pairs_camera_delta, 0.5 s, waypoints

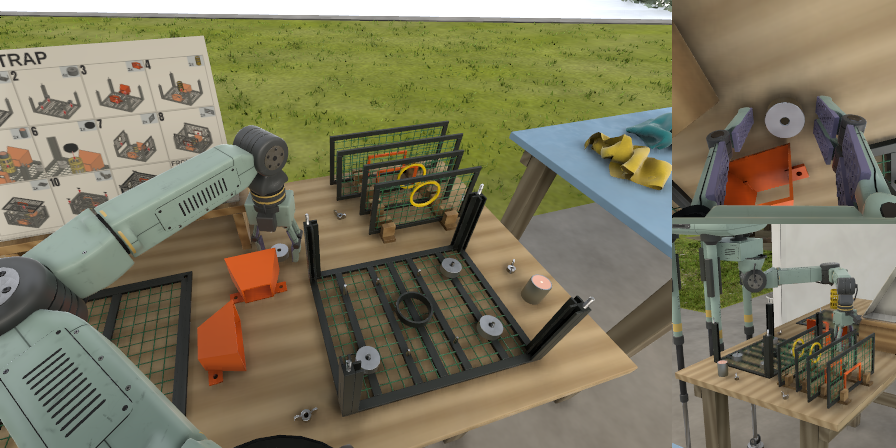R -126 55 707, 0 72 69, 100 5 -5, 66. Base. Head -24 44. Camera 550, 0 -72 -69

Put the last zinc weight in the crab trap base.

position x=+0 y=+0 z=+0 rotation rx=+0.4 ry=+0.0 rz=+0.0 grip=-40 | head pan=-0.1 tilt=+0.0
